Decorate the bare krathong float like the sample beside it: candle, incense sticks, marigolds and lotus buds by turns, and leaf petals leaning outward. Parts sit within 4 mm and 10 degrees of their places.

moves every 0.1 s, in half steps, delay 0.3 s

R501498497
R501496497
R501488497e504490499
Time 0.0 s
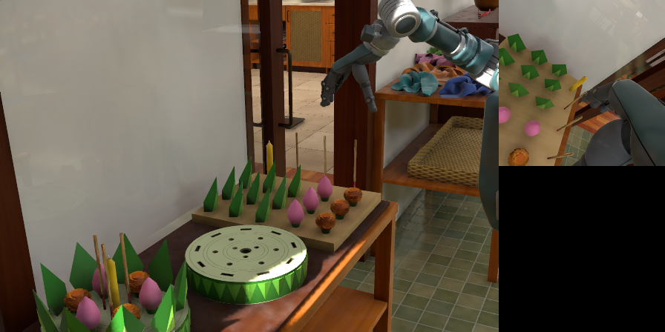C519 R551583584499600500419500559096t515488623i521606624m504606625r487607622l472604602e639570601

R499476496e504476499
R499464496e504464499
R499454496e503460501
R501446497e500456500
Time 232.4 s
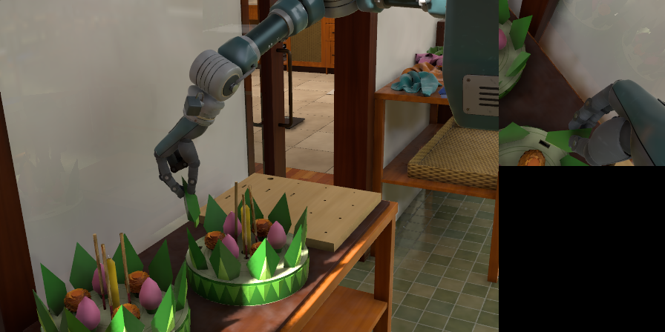C519 R466608518517599497403517519003t516537624i524554626m507555625r490541561l479540555e542521562

hold
R502518499498500496500
R500536500496500496500
R500542500
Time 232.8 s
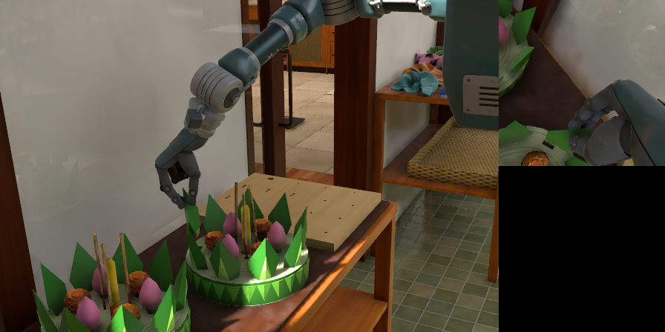C519 R466609518517598497403517519003t516537624i524554626m507555625r490541561l479540555e542522562

R502536499499502498500
R503534496
R501530497500500500500
R501518497t501504499m500499500
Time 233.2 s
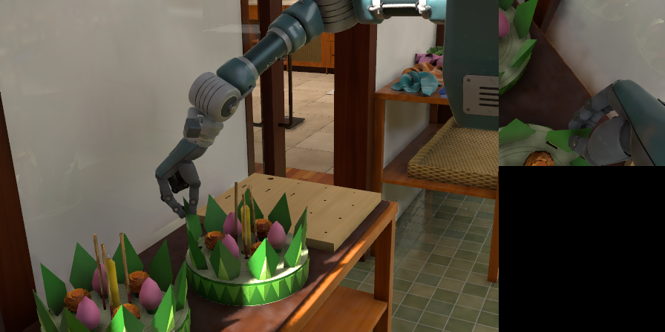C519 R465616518519598495404520519003t516537624i524554626m507555625r490541561l479540555e541527561

hold
hold
hold
Rt500502500i500498500
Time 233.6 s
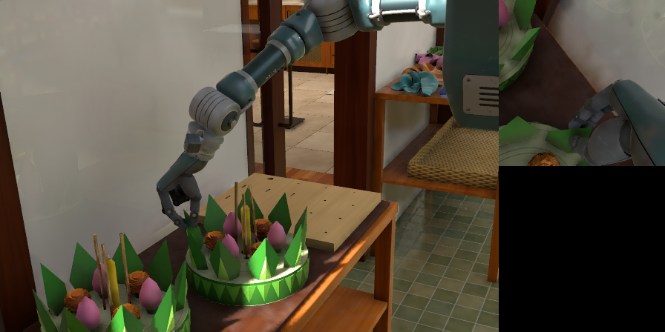C519 R465620518520598494404520519003t516537624i524554626m507555625r490541561l479540555e540529560

R503504496t501500500i500500501m500500499
Rt500499500i500501500m500501500
R501500497t500499499i500502499m500502500
R501496497t500498500i500504500m500503501
Rt500497500i500503500m500503500
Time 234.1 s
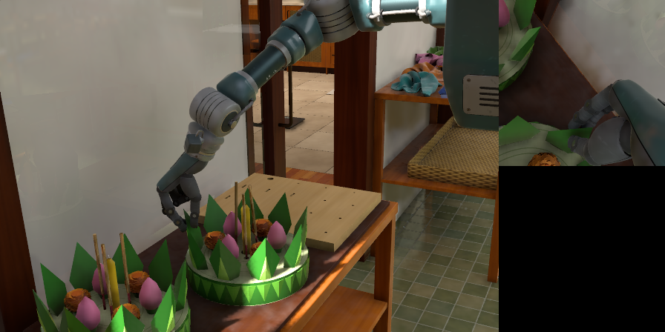C519 R466621518520598494404520519005t516535625i524555627m507555625r490541561l479540555e540530560

R501494497t499492500i500509500m500509500r500500502l500500502
R501490497t499487500i500513499m500513500l500499502
R501468497t499484500i500516499m500517500l500499503
R501442497t500485500i500516500m500516500r500500502
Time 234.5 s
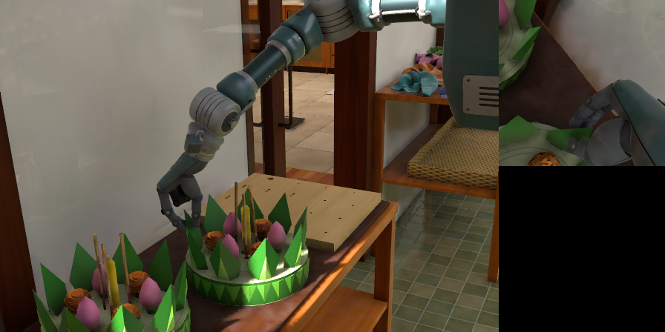C519 R466620518520598494404521519013t516532625i524560626m507560625r490541561l479540555e541529560

R501416497t500491500l500500502
R505400497r500500502l500500502
R524390499502500504500
R548394503504500507500r500499502
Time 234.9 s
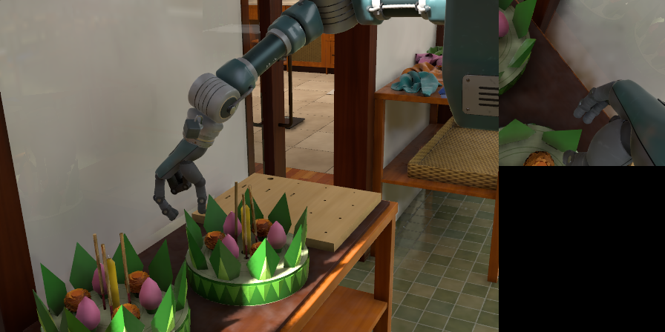C519 R466610518520598494404520519050t515515625i524579626m507579625r490541564l479539558e542523562

R581416507504500512500e562434549
R607444509504500516500
R617464511506500517500
R610474510506500517500
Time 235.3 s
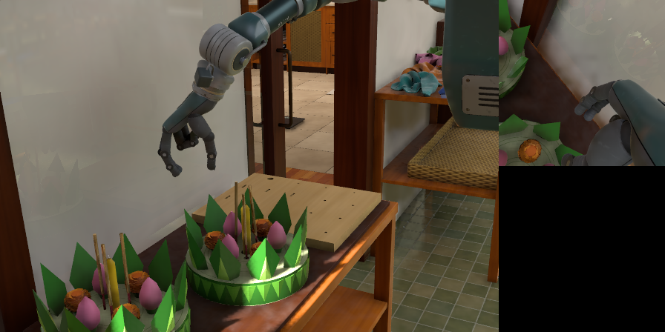C519 R475588519514599496403514520052t515513625i524580626m507581625r491540566l479539560e551508570

R585482505504500513500
R557490503502500508500
R527496500
hold
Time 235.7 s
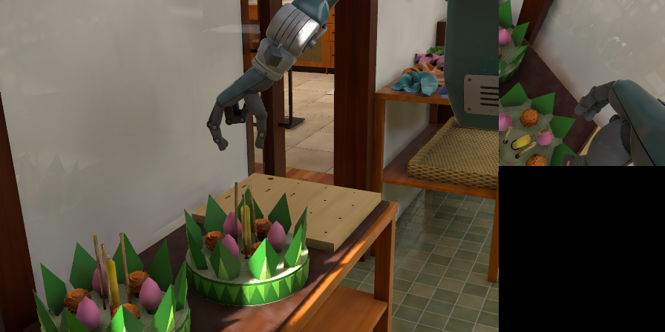C519 R497582522501600500402501520052t515513625i524580626m507581625r491540566l479539560e567504580

R500500496
hold
hold
hold
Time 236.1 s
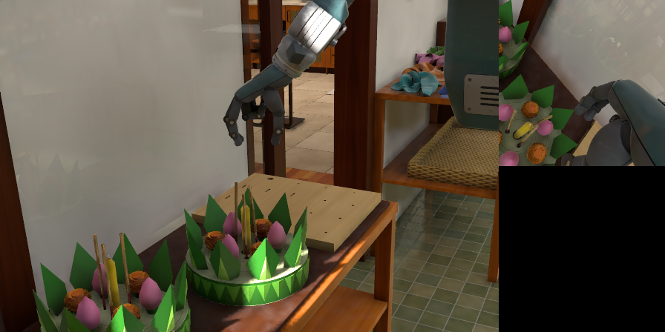C519 R500582523500600500402500520052t515513625i524580626m507581625r491540566l479539560e570504582

hold
hold
hold
hold
